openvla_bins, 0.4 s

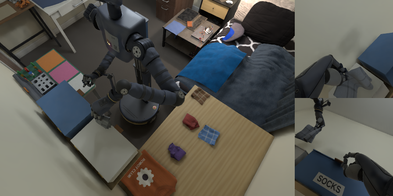R -439 -69 1129, -34 92 -21, -11 -26 -96, 0, tips 32 78 95, 28 110 121, 5 40 64, -10 37 59, -22 37 54. L -256 81 813, -27 57 77, 82 -28 50, 0, tips 16 -38 125, 22 -52 126, 2 -52 126, -13 -47 121, -28 -49 109. Base. Camera 1310, -3 -44 -90

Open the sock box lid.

126 139 144 128 128 128 0 128 128 128 128 128 128 128 128 128 128 128 128 128 128 128 133 130 127 128 127 126 0 128 128 128 128 128 128 128 128 128 128 128 128 128 128 128 128 128 128
